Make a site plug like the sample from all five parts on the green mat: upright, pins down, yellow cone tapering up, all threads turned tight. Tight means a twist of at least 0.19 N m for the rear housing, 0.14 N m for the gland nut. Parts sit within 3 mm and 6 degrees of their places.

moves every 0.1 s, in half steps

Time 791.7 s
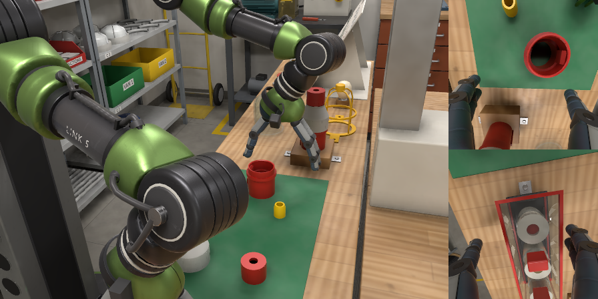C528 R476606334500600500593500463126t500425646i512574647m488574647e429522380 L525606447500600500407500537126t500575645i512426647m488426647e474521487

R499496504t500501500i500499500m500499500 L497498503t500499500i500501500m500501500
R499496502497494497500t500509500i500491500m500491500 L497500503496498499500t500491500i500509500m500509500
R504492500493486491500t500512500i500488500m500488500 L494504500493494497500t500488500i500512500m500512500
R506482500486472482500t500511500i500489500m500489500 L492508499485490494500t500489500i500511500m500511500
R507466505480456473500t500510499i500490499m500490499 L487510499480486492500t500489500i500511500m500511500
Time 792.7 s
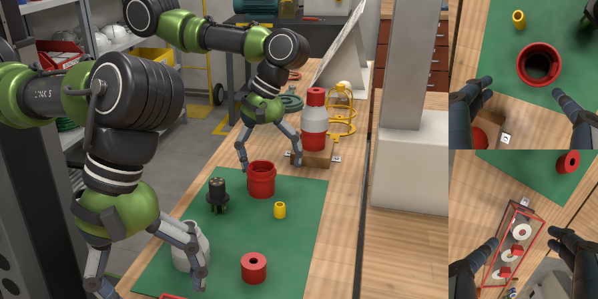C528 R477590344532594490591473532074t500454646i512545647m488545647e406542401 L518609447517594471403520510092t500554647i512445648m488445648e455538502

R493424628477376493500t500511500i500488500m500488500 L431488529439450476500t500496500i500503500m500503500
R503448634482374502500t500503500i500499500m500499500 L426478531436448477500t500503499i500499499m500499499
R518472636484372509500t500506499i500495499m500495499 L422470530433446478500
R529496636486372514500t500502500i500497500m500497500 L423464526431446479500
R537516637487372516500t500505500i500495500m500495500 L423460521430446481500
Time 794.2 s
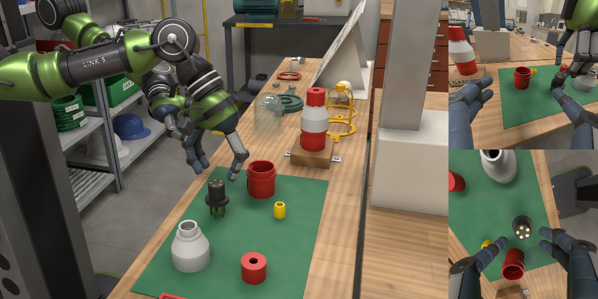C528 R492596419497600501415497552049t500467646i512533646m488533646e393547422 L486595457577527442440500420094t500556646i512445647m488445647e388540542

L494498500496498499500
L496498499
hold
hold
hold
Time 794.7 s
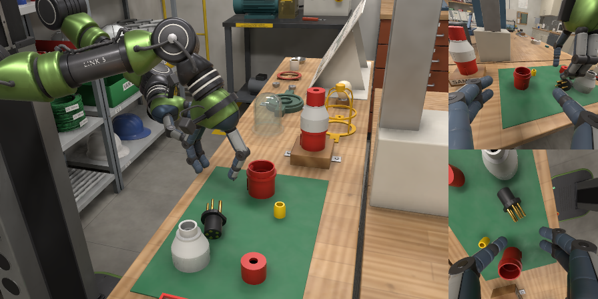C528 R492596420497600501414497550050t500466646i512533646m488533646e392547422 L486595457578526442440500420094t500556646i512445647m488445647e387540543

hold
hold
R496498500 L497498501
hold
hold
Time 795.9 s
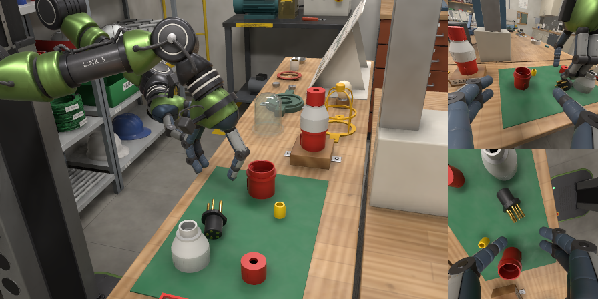C528 R492596420497600501414497551050t500466646i512533646m488533646e392547422 L485595457578526442440500420094t500556646i512445647m488445647e387540543

R498478499e500480500 L498478499e500480500
R498470499e500472500 L498470499e500472500
R497476501e500476500 L496476500e500476500
hold
hold
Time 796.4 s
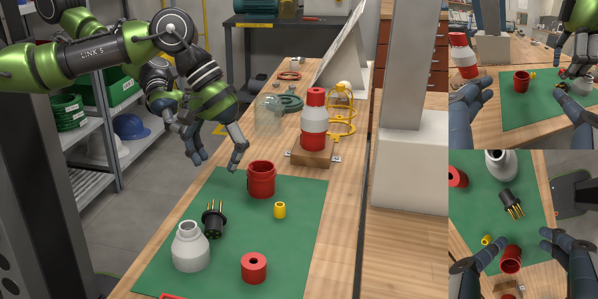C528 R492592420497600501414497551050t500466646i512533646m488533646e392543422 L485591457578526442440500420094t500556646i512445647m488445647e387536543

hold
R497498497506512502500t500498500i500502500m500502500
R495500492513528505500t500495500i500505500m500505500
R491504484526556510500t500495500
R485506477537580516500
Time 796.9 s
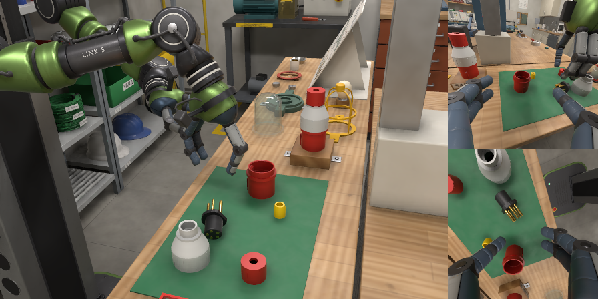C528 R491592419496600508421492561057t500463646i512536646m488536646e394543422 L485591457578526442440500420094t500556646i512445647m488445647e387536543

R481508471544600519500
R476510469546610520500
R476512467547618518500
R474514466545620517500
R477516465540622518500
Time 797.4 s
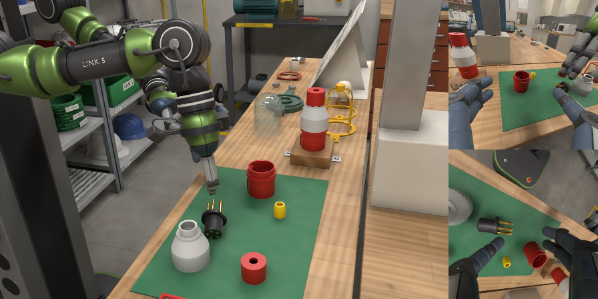C528 R487594414503591541484460590059t500461646i512538646m488538646e397542418 L485591457578526442440500420094t500556646i512445647m488445647e387536543

R477520465538622519500
R481524465534624522500
R487528463532624523500
R492532460527624525500
R497534458524624527500
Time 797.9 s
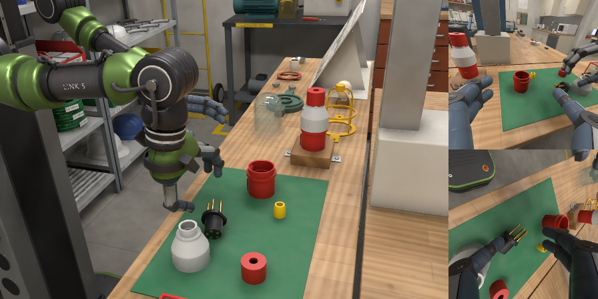C528 R485599407531582548560444557059t500461646i512538646m488538646e396542416 L485591457578526442440500420094t500556646i512445647m488445647e387536543

R501536458520620531500
R504534461517610533500
R506526468513588528500
R504518478508564523500
R503510486505536515500
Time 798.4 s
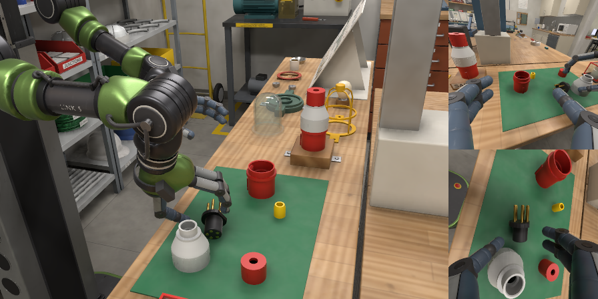C528 R486606399543585530590456495059t500461646i512538646m488538646e398542413 L485591457578526442440500420094t500556646i512445647m488445647e387536543

hold
R498500499501506503500
hold
hold
hold
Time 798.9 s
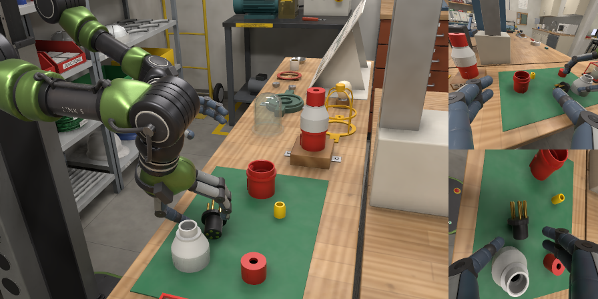C528 R486606398542586528591460487059t500461646i512538646m488538646e399541413 L485591457578526442440500420094t500556646i512445647m488445647e387536543

R501506503501498503500t500505500i500495500m500495500
R505514504503498508500
R508522507506498513500t500505500
R510526508507496516500t500505500i500495500m500495500
R509530510506496517500t500505500i500495500m500495500
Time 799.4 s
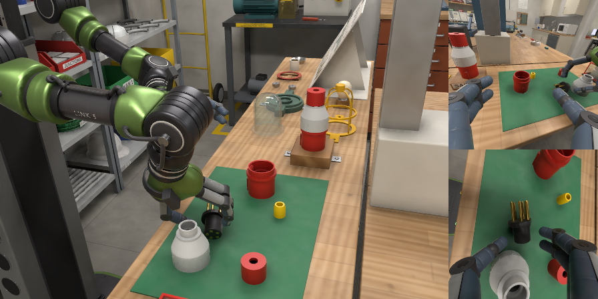C528 R488610399536588531593466488048t500467646i512532646m488532646e404540411 L485591457578526442440500420094t500556646i512445647m488445647e387536543

R509530510506496517500t500505500
R507528509507498516500t500505500i500495500m500495500
R506524507505498515500t500505500i500495500m500495500
Rt500505500
R501506503t500505500i500496500m500496500
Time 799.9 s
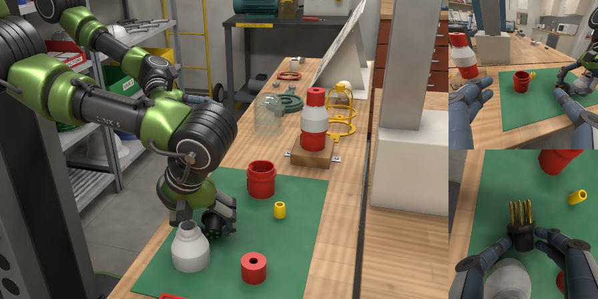C528 R489615401527590535596476488034t500475646i512525646m488525646e413536408 L485591457578526442440500420094t500556646i512445647m488445647e387536543

Rt500505500i500496500m500496500
Rt500505500i500496500m500496500
Rt500501500i500496500m500496500
Rt500503499i500498500m500498500
Rt500508497i500495498m500495498
R497500501501500498500t500514495i500491497m500491497
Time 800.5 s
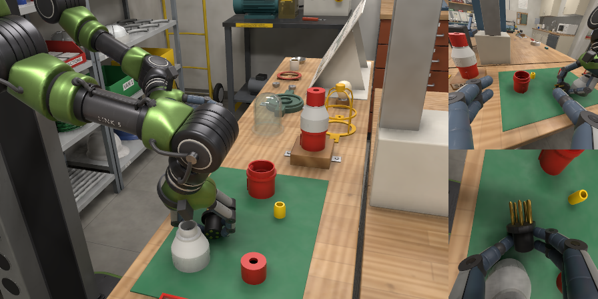C528 R489616401526590535596476488028t500478646i512523647m488523647e414536408 L485591457578526442440500420094t500556646i512445647m488445647e387536543

R499496502
R499486504500500494500i500490497m500490497
R497476507493496491500
R495464513481490484500
R489462522457480477500
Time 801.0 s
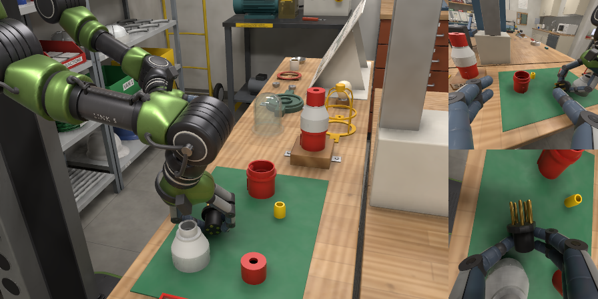C528 R489613402530590532595472491026t500479645i512523646m488522646e410538410 L485591457578526442440500420094t500556646i512445647m488445647e387536543

R485462533432468471500
R480466540409458463500
R479468543395452455500
R478470539391448449500
R482472536391444444500
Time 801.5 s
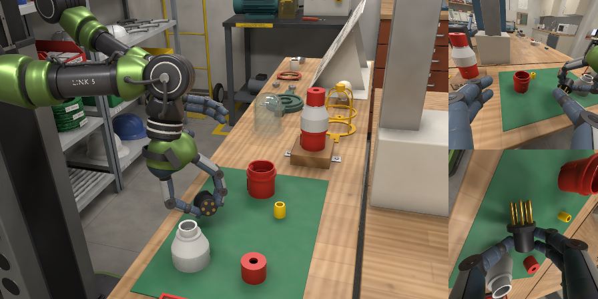C528 R486607408549586489582458538026t500479645i512523646m488522646e387543421 L485591457578526442440500420094t500556646i512445647m488445647e387536543

R485476533392440441500
R487480534395436440500
R484488535400436437500
R482498534406438438500
R481506531423446444500
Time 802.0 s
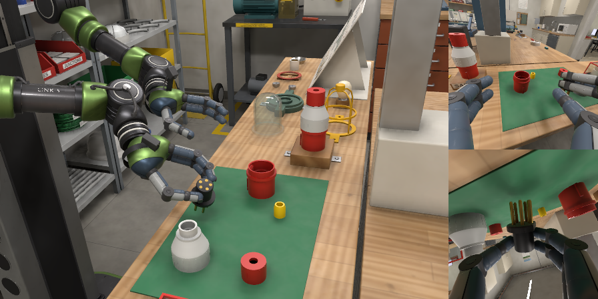C528 R484602413586541469541481589026t500479645i512523646m488522646e369543417 L485591457578526442440500420094t500556646i512445647m488445647e387536543

R484508524444458457500
R487508516464472471500
hold
R495502502492494493500
hold
